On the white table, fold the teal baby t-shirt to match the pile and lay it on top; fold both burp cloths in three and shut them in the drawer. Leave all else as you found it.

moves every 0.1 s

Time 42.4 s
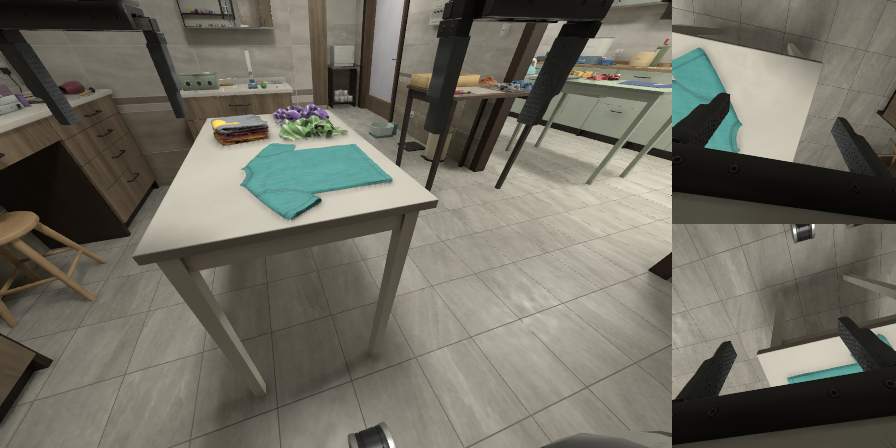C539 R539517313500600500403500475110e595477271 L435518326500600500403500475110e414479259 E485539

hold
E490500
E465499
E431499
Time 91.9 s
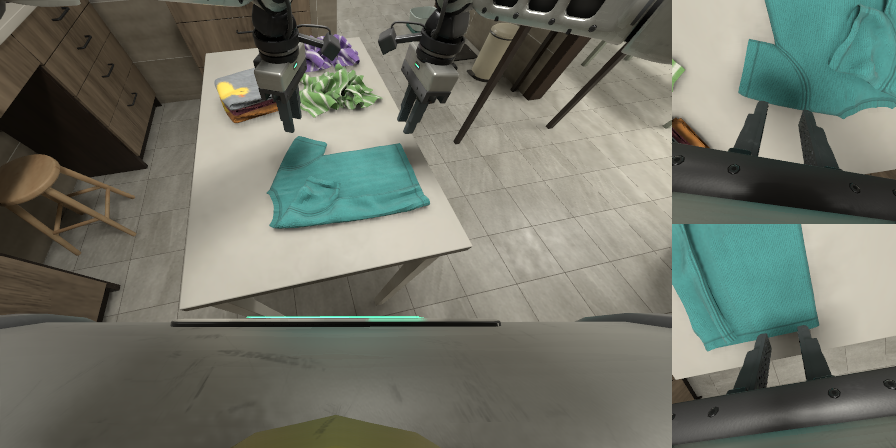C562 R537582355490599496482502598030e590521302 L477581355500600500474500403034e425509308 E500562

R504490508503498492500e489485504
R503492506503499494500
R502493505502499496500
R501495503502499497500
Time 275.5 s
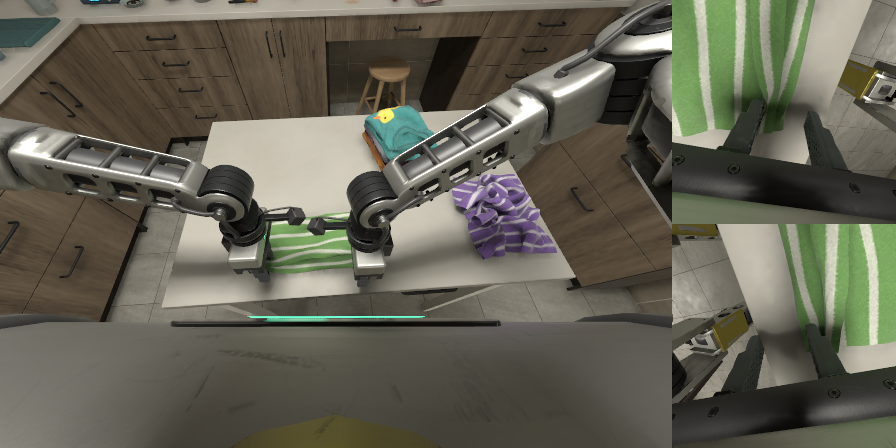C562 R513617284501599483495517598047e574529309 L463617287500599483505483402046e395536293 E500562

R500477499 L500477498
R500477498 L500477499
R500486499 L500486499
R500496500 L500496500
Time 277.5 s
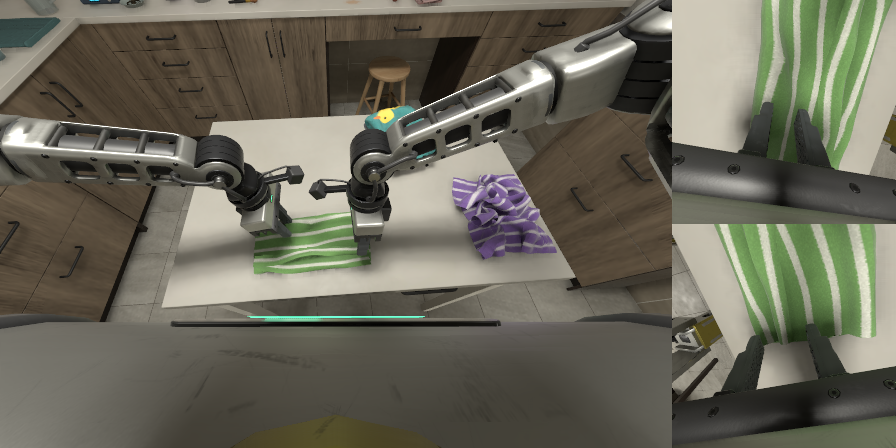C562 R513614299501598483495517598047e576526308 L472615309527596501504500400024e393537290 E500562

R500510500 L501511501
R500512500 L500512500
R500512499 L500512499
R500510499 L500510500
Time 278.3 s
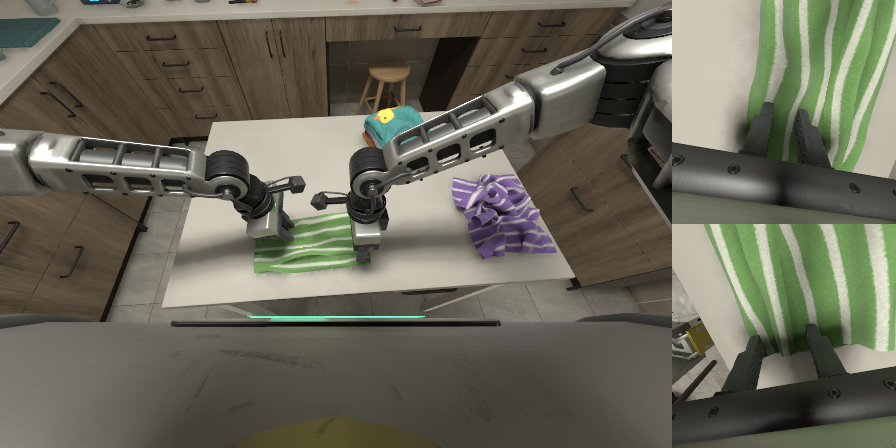C562 R513620298501599483495517598047e575530308 L473621309527596501505500400024e394541290 E500562

R501500491
R500500489
R500500488
R501500486
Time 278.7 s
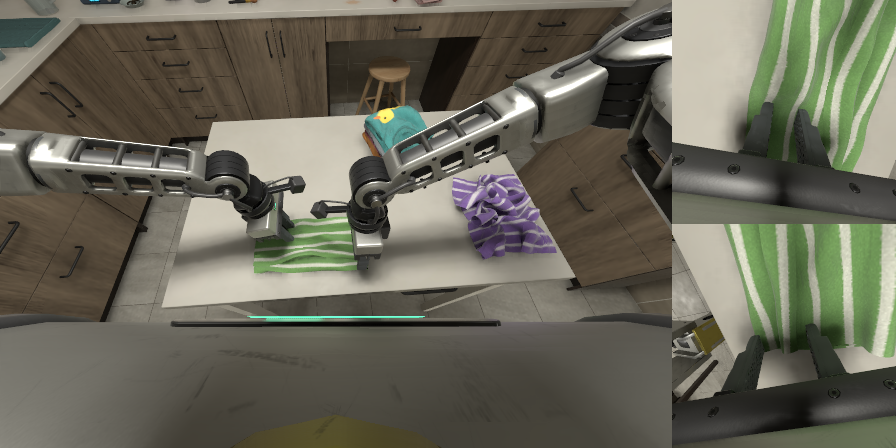C562 R513620293501599483495517598047e575530308 L473621309527596501505500400024e394541290 E500562

R501500485
R501500486
R501500485
R501500486e496498501
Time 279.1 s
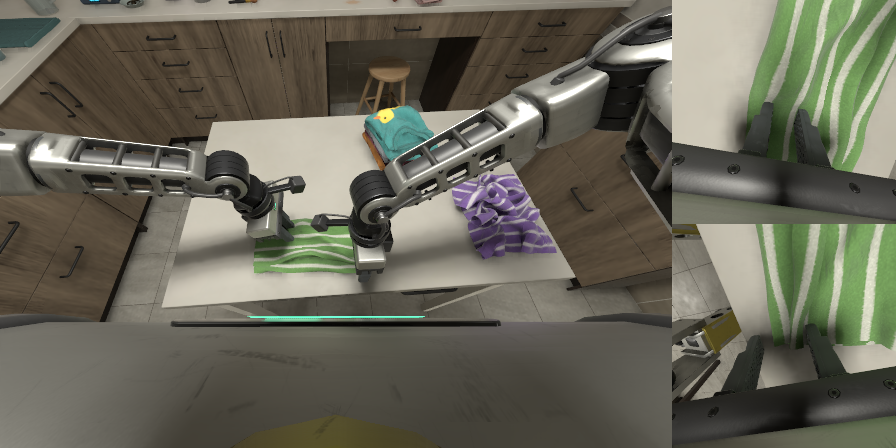C562 R514620286501599483495517598047e575531308 L473621309527596501505500400024e394541290 E500562

R501500487
R500500488
R500500489
R500500492
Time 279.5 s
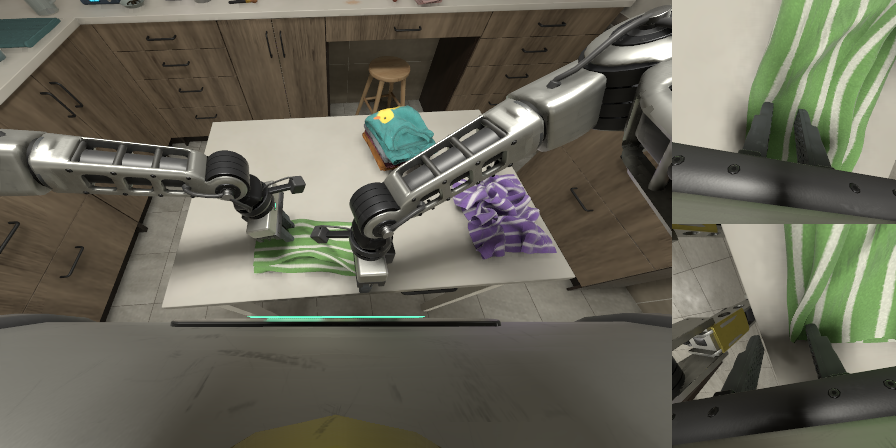C562 R514620281501599483495517598047e574531309 L473622309527596501505500400024e394541290 E500562

R500500495
R501497496
R501494497
R500490498
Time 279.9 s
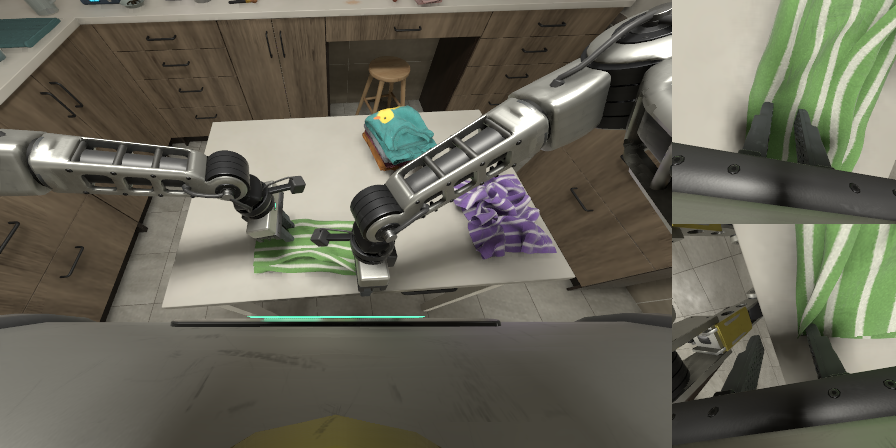C562 R514619280501599483495517598047e574531309 L473622309527596501505500400024e394541290 E500562

R500486499
R500483499
R500483499
R500489500
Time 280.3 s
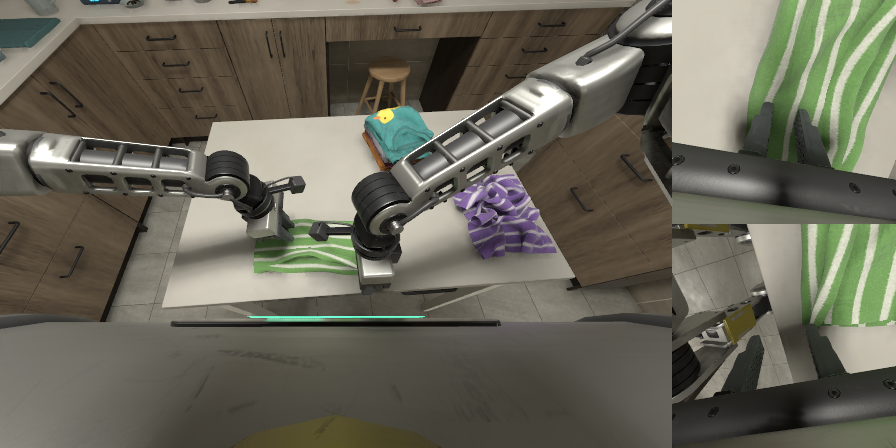C562 R514612279501599483495517598047e575526309 L473622309527596501505500400024e394541290 E500562

hold
R500500500
hold
hold
R500501516502500501495
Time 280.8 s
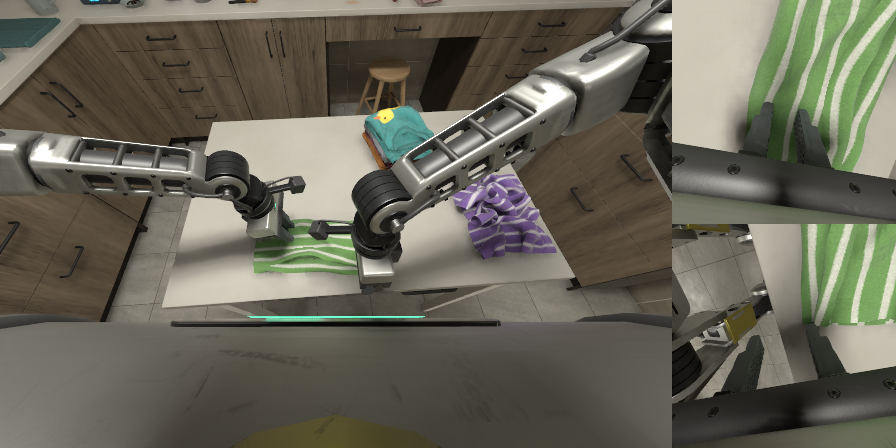C562 R514611279501599483495517598047e575526309 L473622309527596501505500400024e394541290 E500562

R499502532504500503491
R499502537504501504500
R500502534504501504495
R500503530504500504500e508498497
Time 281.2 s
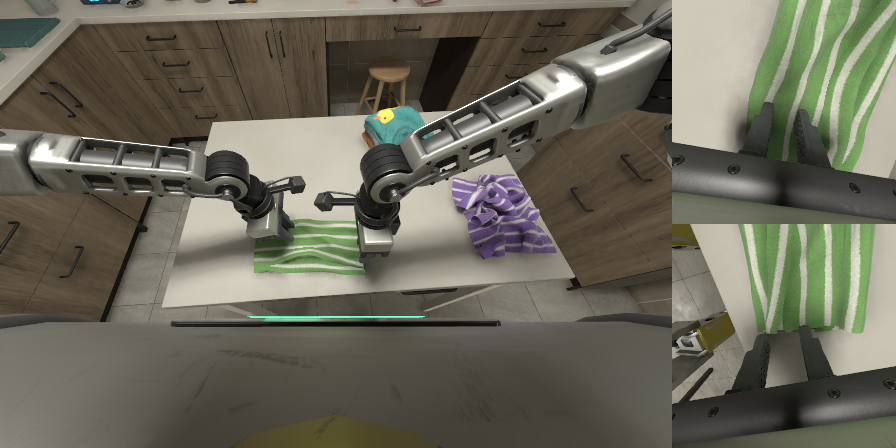C562 R514612293496599489495511599033e580525307 L473622309527596501505500400024e394541290 E500562

R499504527505500504496e506498498
R499504523505500504500e506500498
R500505519504500504496
R500506513504501504500
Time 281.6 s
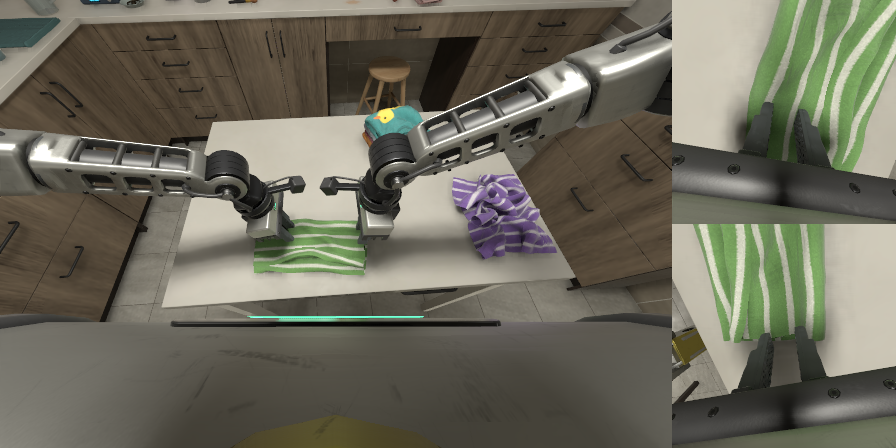C562 R514614304490599495495504600025e583525306 L473621309527596501505500400024e394541290 E500562

R499506508504501503500
R499507504503500502500
R499509501
R500512500
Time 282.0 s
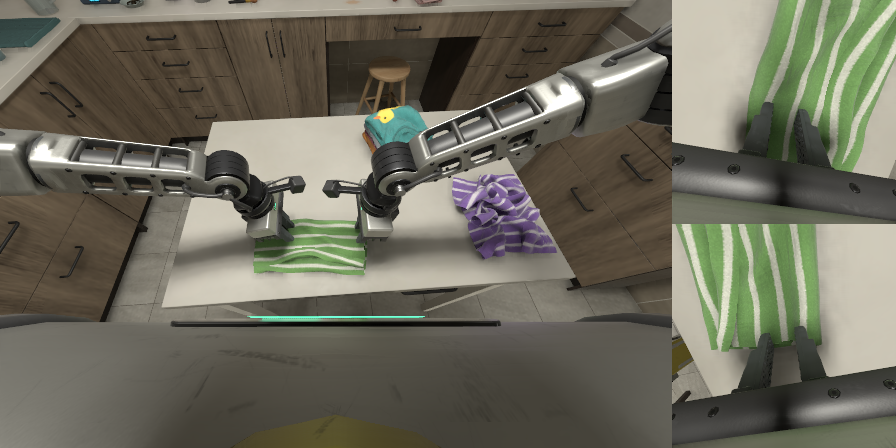C562 R513618306486599500495500600025e584527306 L473621309527596501505500400024e394541290 E500562

R500513500
R500510500
R500507500
R502504500 L502501500
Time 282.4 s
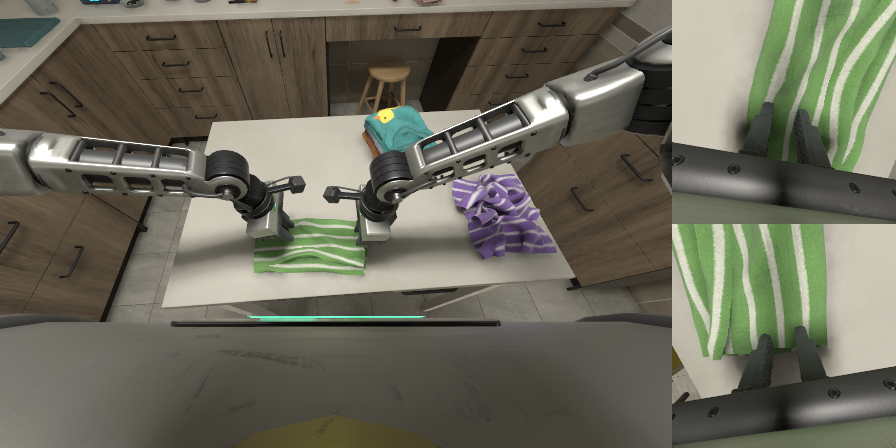C562 R513622306486599500495500600025e583530306 L473621309527596501505500400024e394541290 E500562

R505502500 L505501500
R510502501 L509501500
R514502502 L513501500
R518502502 L517501501
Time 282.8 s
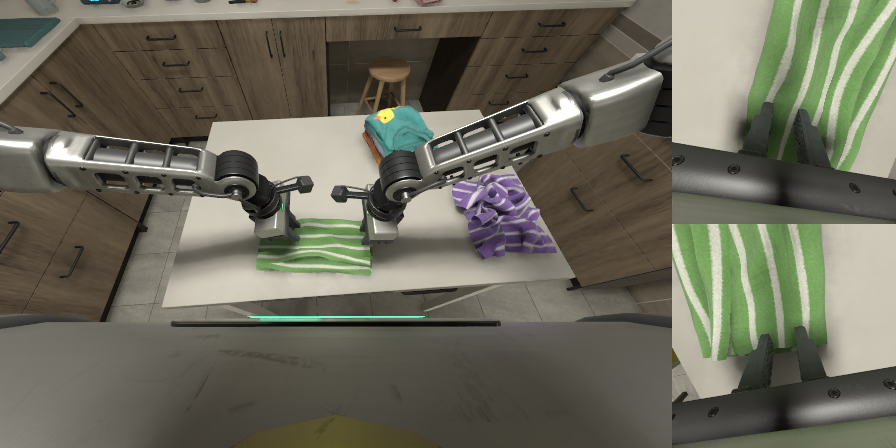C562 R518622307486599500495499600025e586530304 L477621309527596501505500400024e396542293 E500562

R522502502 L520501502e516501513
R525502503 L523501501
R527502503 L526501501
R529502503e526503483 L528501502
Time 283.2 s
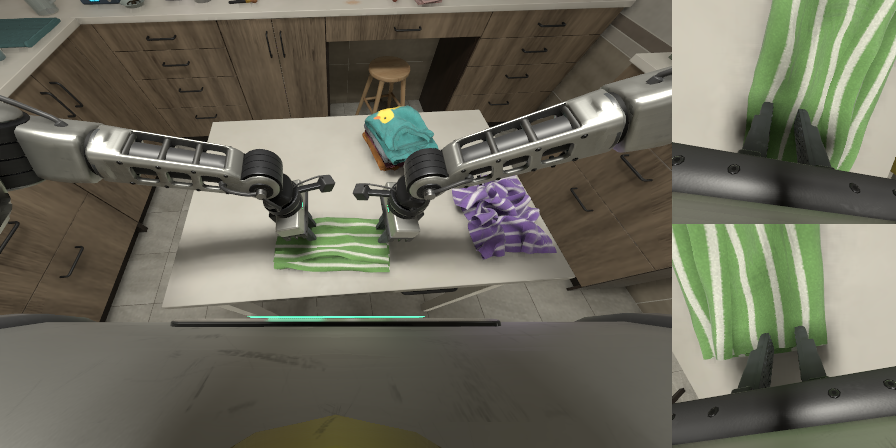C562 R528622308486599500495499600025e595528300 L487621310527596501505500400024e404543298 E500562

R531502503 L530501502
R532502504 L531501501
R532502504e523501480 L532501501
R533502504e525505476 L532501502
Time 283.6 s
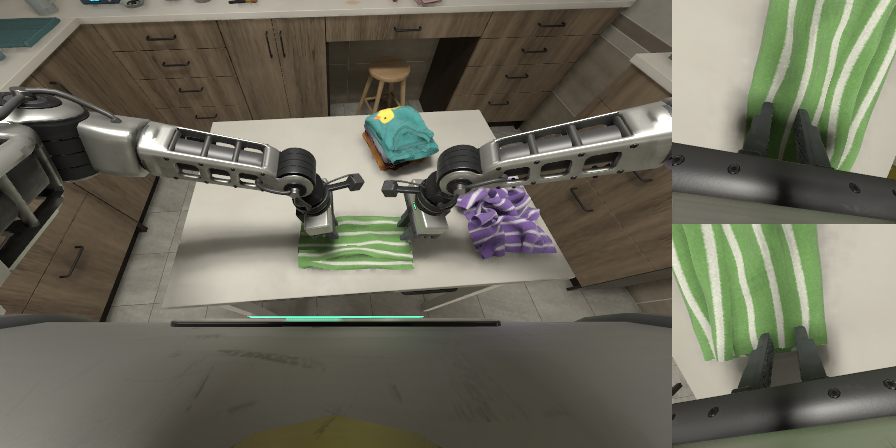C562 R541622310486599500495499600025e606529291 L501621311527596501505500400024e416546304 E500562

R533502503 L532501502
R532502503 L531501501
R530502503 L529501501
R519502502 L518501501
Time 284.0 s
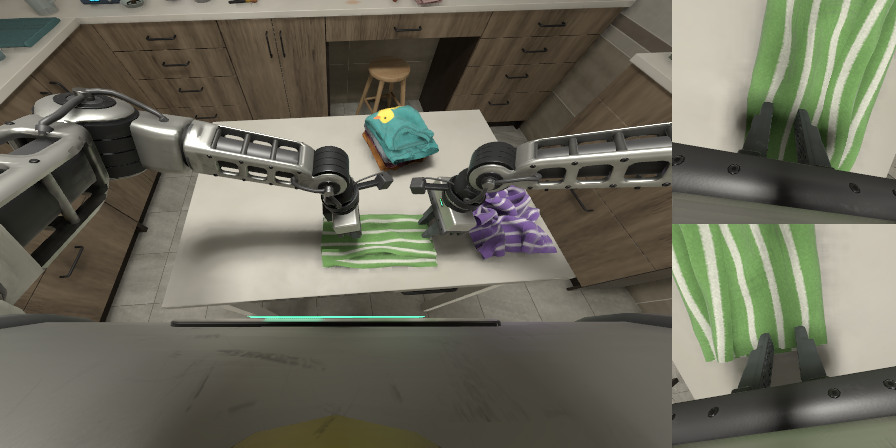C562 R554622311486599500495499600025e614529282 L513621311527596501505500400024e428548307 E500562

hold
hold
hold
R513502501 L511501500
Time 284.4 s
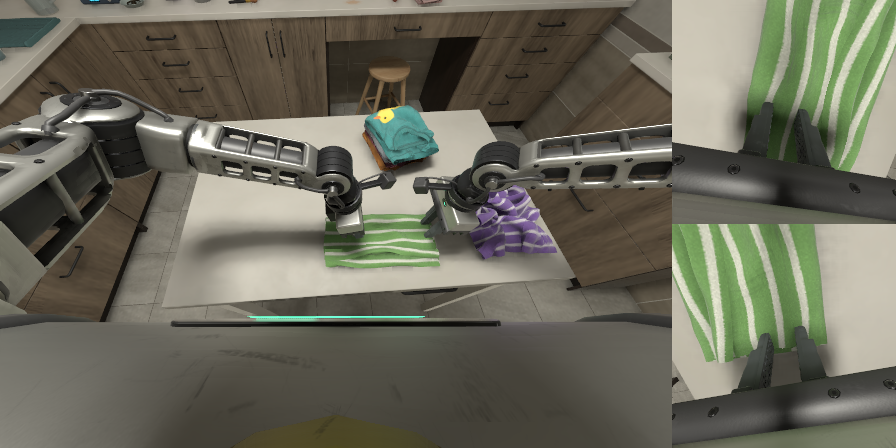C562 R555622311486599500495499600025e615529281 L514621311527596501505500400024e430548307 E500562

R523502503e511506483 L522501501
R526502503 L525501501500500500500
R523502502 L522501501
R519502502 L518501501
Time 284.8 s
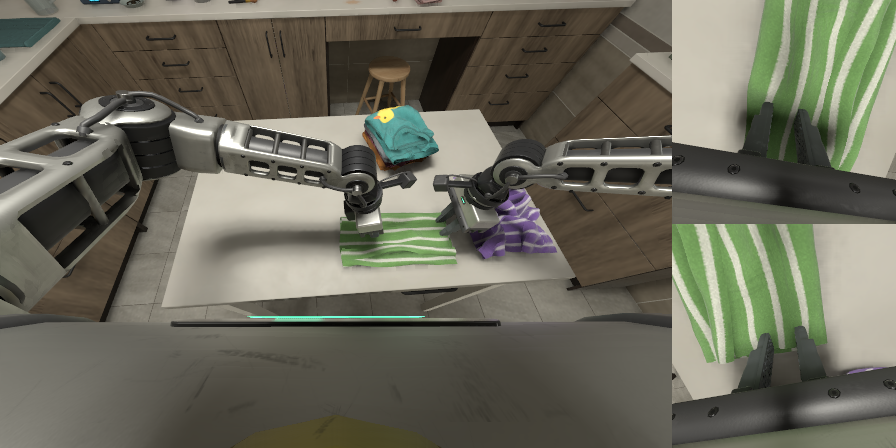C562 R564621312486599500495499600025e620529274 L523621312527596501505500400024e438549308 E500562

R516502502 L515501501
R512502501 L511501501
R508502501 L507501500
hold
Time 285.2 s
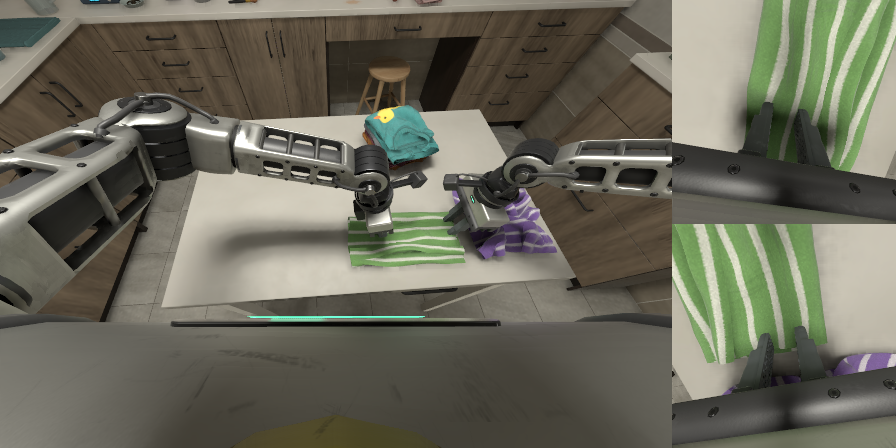C562 R569621313486599500495499600025e621529271 L528621312527596501505500400024e443550308 E500562

R502501500 L501501501
R502497500 L501497501
R501492500499501500504 L501492500500500500504
R500485500 L500485500
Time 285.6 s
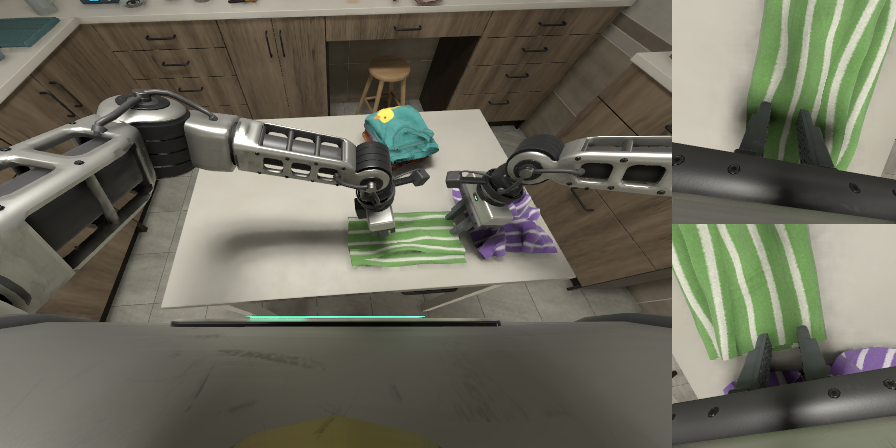C562 R569619313486599499496500600029e621529270 L528619311527596501505500400028e443549308 E500562

R500479500500500500500 L499480501
R500477500 L500478500
R500478500 L500478500
R502481500 L502480499500500499500e498487503
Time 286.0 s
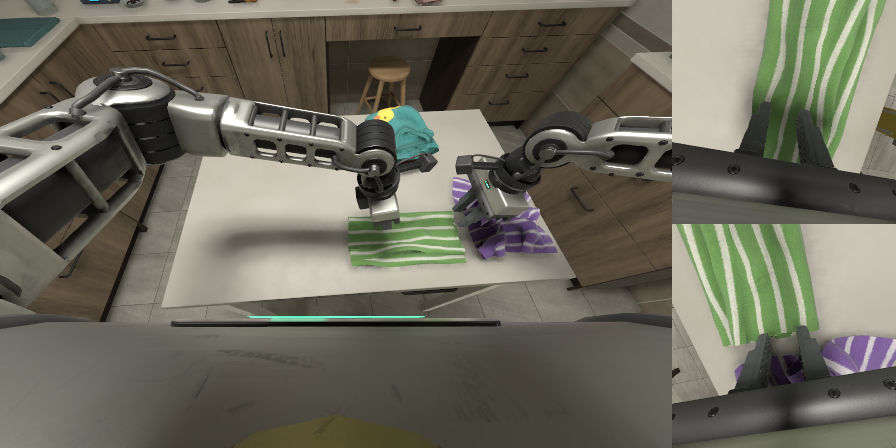C562 R569610313486599500495500600029e623526266 L528610312527596501505500400028e442544309 E500562

R505483499500500500503 L504482499500500498503
R509483498 L507484498500500498500
R514483497500500501500 L510484498500500498500
R518484497 L514484497500500498500
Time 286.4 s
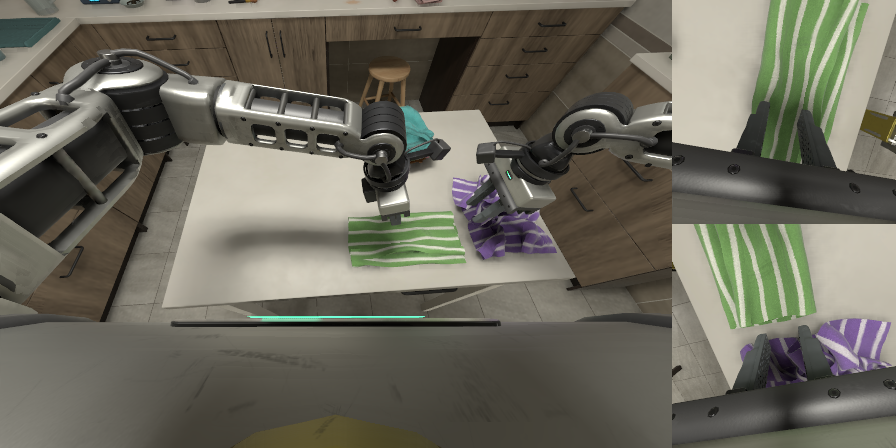C562 R573603312485599500495500600032e626525260 L531603311530595502505500400031e443541310 E500562

R522484496 L516484496500500498500
R527484495 L518484495500500498500
R530484495499500501503 L521484494500500498503
R534484494 L523484494500500498500
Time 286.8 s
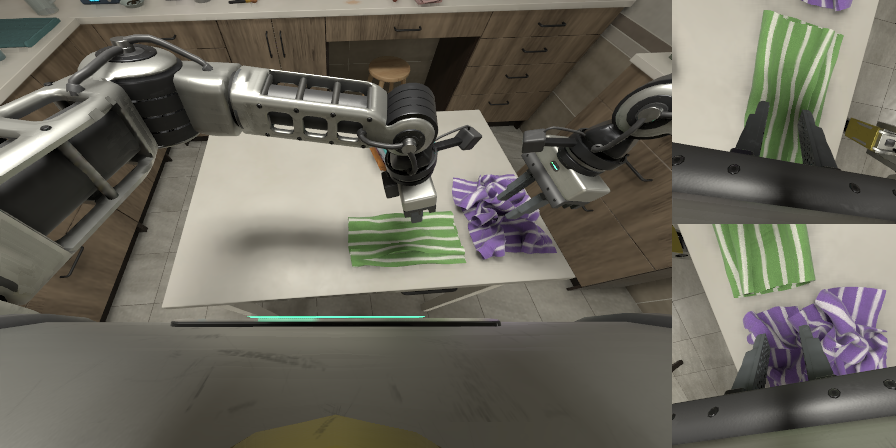C562 R587594310484599499495500600035e628525249 L540595308533594501505500400034e449538311 E500562

R537485493 L525484494500500498500
R539485493500500501500 L528485493500500498500
R542486493 L529485492500500498500
R545486492 L531485491500500498500
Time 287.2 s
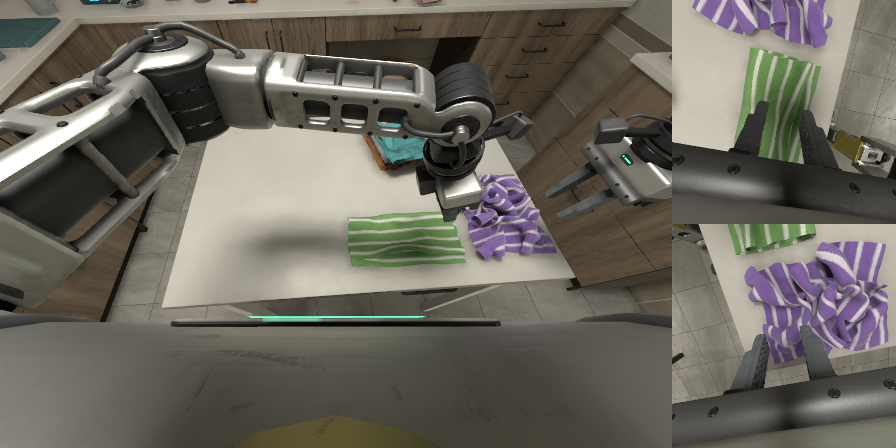C562 R602589307483598499495500600035e629526237 L551589305536593501505500400034e459536310 E500562

R543487492e499506483 L530486492501500498500
R527492495500500500500 L518491495
L506497499
L500500501
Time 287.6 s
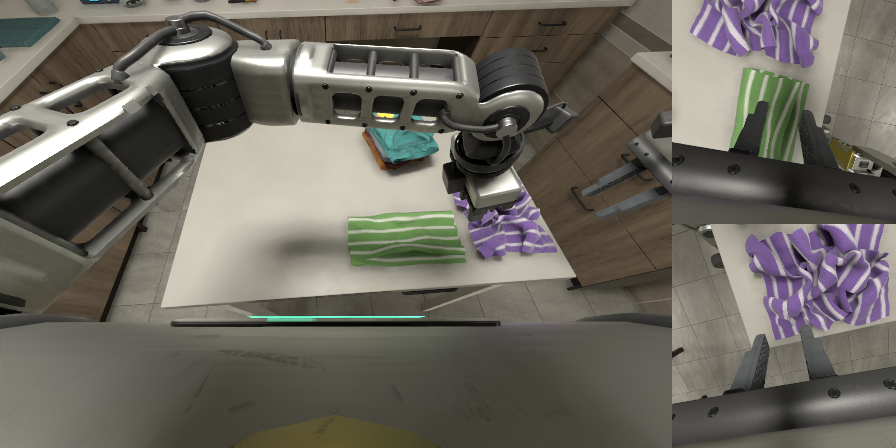C562 R614584304482598500495500600035e629527233 L559584303537593502505500400034e467533308 E500562

hold
hold
R500500500
R502505499500500499500 L504504498500499498503
R507514498500500498500 L513512495500499494500
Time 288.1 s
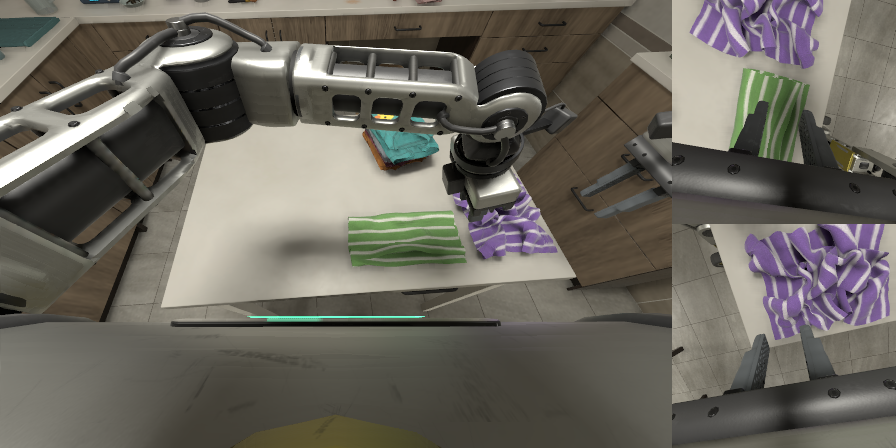C562 R614585304483599499495500600035e629527233 L560585303538592502506500400036e467534308 E500562

R510520497500500497500 L518517492499499492503
R510521497500500497500 L519517492500498492500
R509520497500500497500 L518516493500497492500
R509520498501500496500 L518516493500498491500
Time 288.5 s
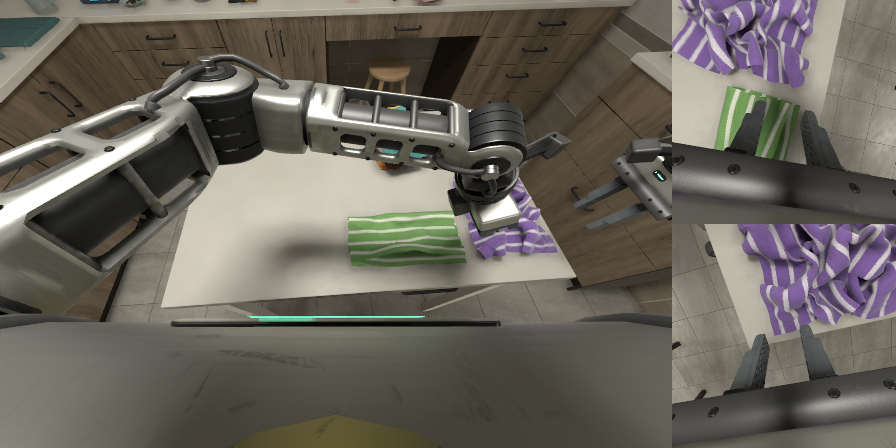C562 R619594303488599499495500600035e629527232 L568592300549587503508499400039e469541306 E500562

R508519498501500496500 L517516493500498491500
R507518497500500497500 L516515494500498491500
R507517498500500497500 L514515495500498492503
R507517498500500497500 L513515496500498492500
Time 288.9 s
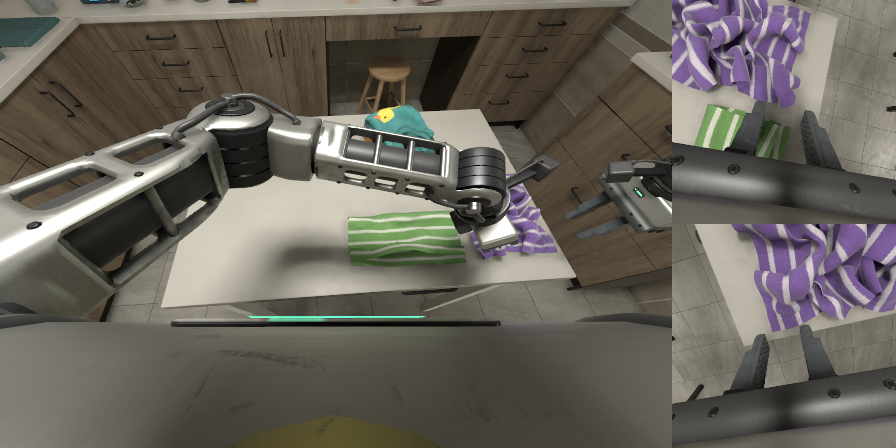C562 R622602302493600500495500600035e629527233 L575599297560580505511497401041e471548303 E500562

R505516499500500497500 L513514496500498491500
R504516499500500497500 L512513497500498491500
R503512499500500497500 L508510498500498493500e499518491
Re500501500 L504505500e497523488
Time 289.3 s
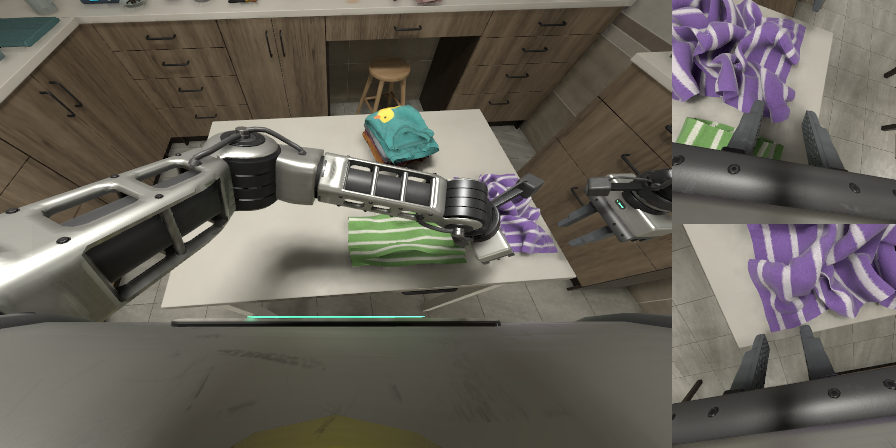C562 R624609301497600499495500600035e629527235 L580605295569572506514496401042e471557299 E500562

R500501500 Le497527485
Le498528483
Le499526482
Le501525480
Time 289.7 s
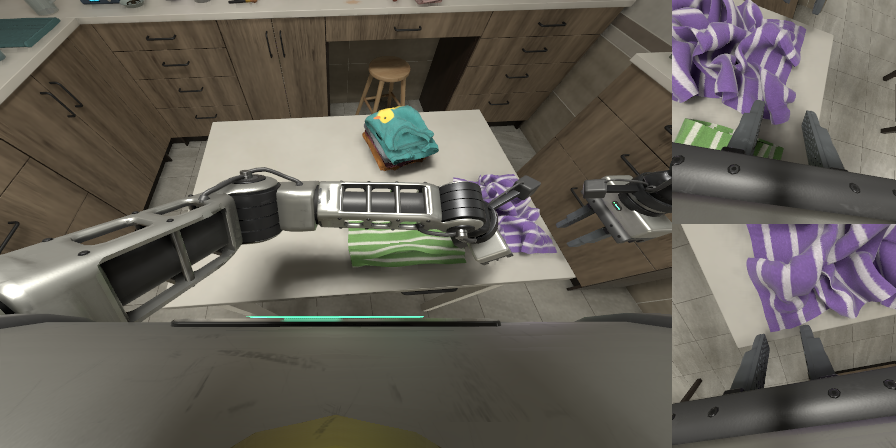C562 R624610301498600500495500600035e629528235 L580606296570571506514496401042e470569292 E500562

Le503523478
R501503500 L502503499500499498503e502519480
R502509500501500498500 L505509499500498495500e500515485
R501513500 L507513500500499494500e500510489
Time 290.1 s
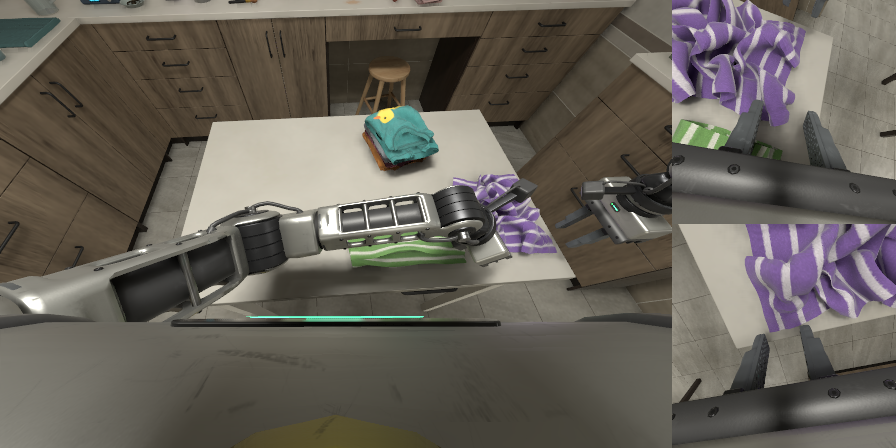C562 R625611301499600500495500600035e629528235 L581607295572569507515495401045e470577284 E500562

R500514500500500499500 L507515501
R500515500 L507515500
R500515500 L506516500
R500514499 L505515500
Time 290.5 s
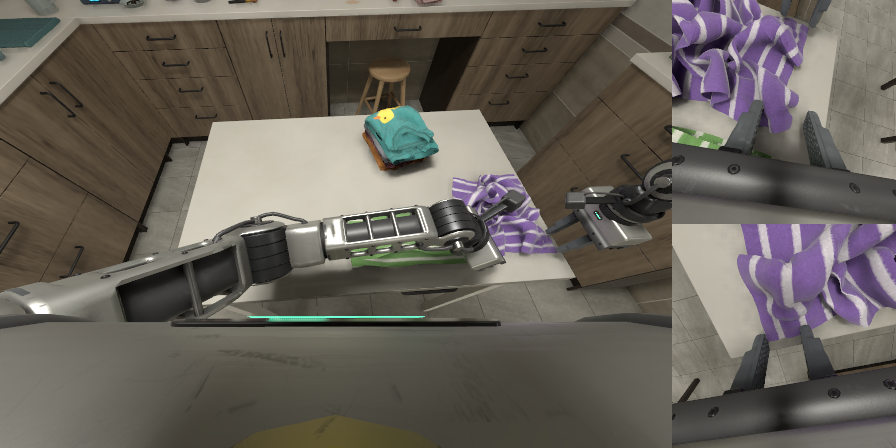C562 R625618301500600500495500600035e629528239 L584614296574567507515495401045e472578281 E500562

R500512500 L504514500
R500510500 L503511500
R500506500 L502508500
R500503500 L501505500e502504494
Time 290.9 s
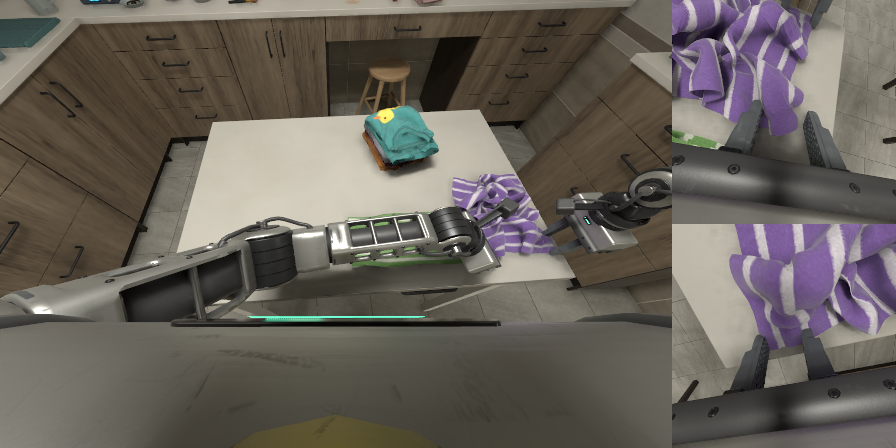C562 R624622301500600500495500600035e629528241 L586619296574567507515494401045e474579279 E500562

hold
R500501500
hold
R500501500500500500497 L500500500500499500494
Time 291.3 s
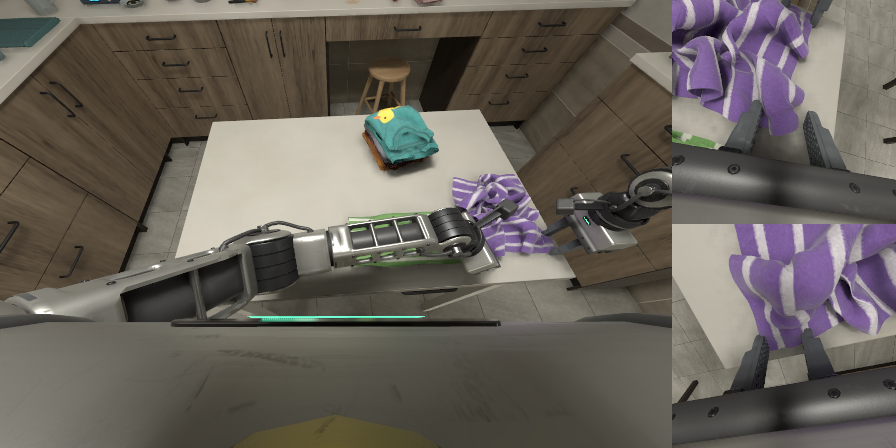C562 R625622301500600500495500600035e629528241 L586620296574567507515495401045e475580278 E500562

hold
hold
hold
R500501501500500500495 L500500500500501500494
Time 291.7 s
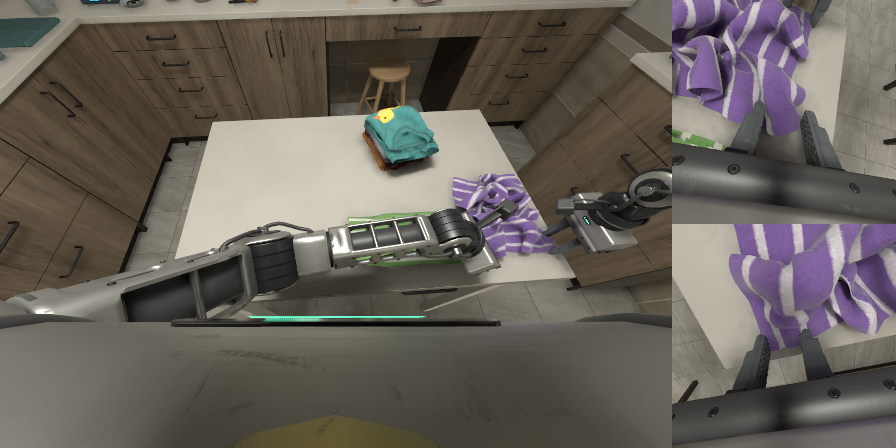C562 R625622301500600500495500600027e629528241 L586620295574567508515494401032e475580278 E500562

R500501502
R500501502500500500495 L500500501500500500495
R500501503
R500501503500500500496 L501500500500500500493
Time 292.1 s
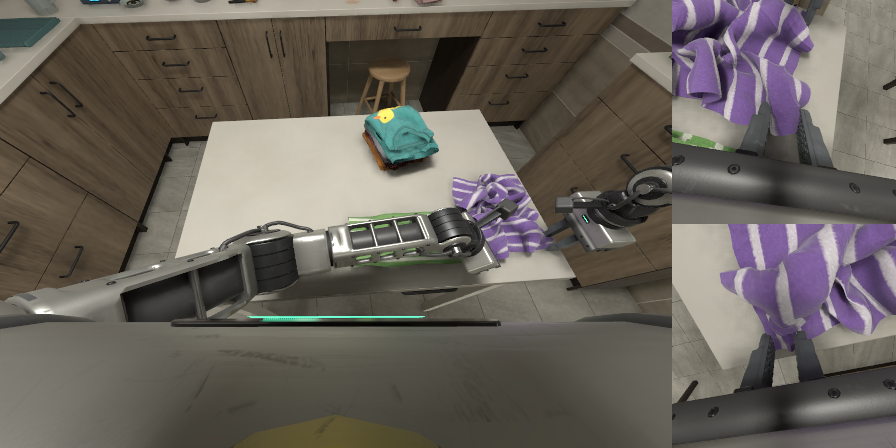C562 R624622303500600500495500600018e629528242 L586620296574567508515495401020e474580278 E500562

R500501503
R500501503500500500495 L500500500500500500495
R500501504
R500501504500500500496 L500501500500500500495
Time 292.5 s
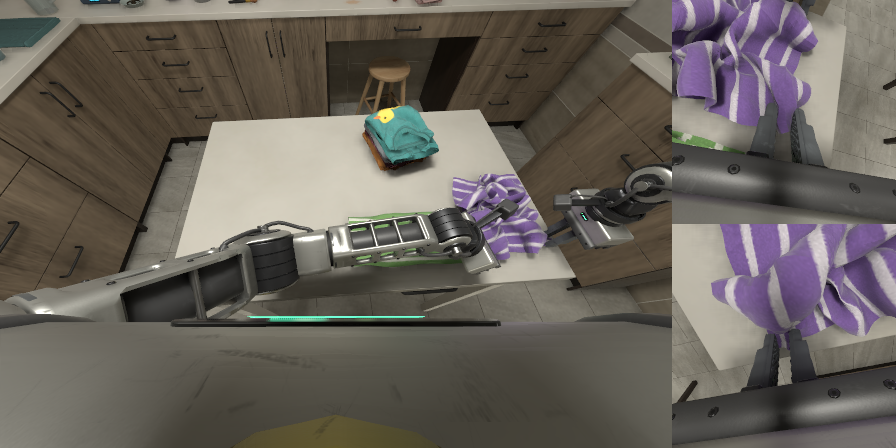C562 R624622304500600500495500600008e629528244 L586620296574567508515495401011e475580278 E500562

R500501504
R500501503500500500497 L500500500500500500497
R500501503 L500500500
R500501502500500500505
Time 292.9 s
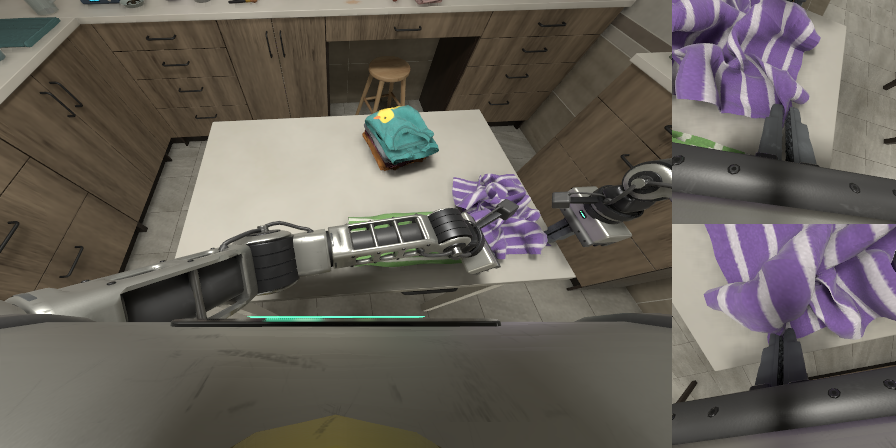C562 R624622305500600500495500600003e629528245 L586620296574567508515495401006e475580278 E500562

hold
hold
R500501500500500500495 L500500500500500500495
hold
